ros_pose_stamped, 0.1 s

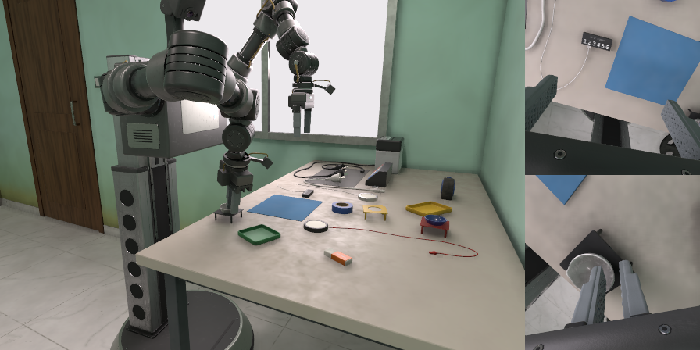R 327 -168 844, -19 13 -97, 79 -57 -23, 16. L 441 114 1027, 0 0 -100, 0 -100 0, 110. Base. Camera 731 -923 1140, -37 90 -24, 92 38 0
right_pose: {position: {x: 0.3267, y: -0.1679, z: 0.8435}, orientation: {x: -0.886, y: -0.450, z: 0.054, w: 0.103}}
right_gripper: {position: 0.0161}
left_pose: {position: {x: 0.4412, y: 0.1141, z: 1.0268}, orientation: {x: 1.000, y: 0.001, z: 0.001, w: 0.000}}
left_gripper: {position: 0.1100}
base: {forward: 0.0000, left: 0.0000, turn_left: 0.000}

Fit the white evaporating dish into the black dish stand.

right_pose: {position: {x: 0.3286, y: -0.1694, z: 0.8524}, orientation: {x: -0.885, y: -0.450, z: 0.054, w: 0.103}}
left_pose: {position: {x: 0.4412, y: 0.1137, z: 1.0269}, orientation: {x: 1.000, y: 0.002, z: 0.001, w: 0.000}}
base: {forward: 0.0001, left: 0.0000, turn_left: -0.001}
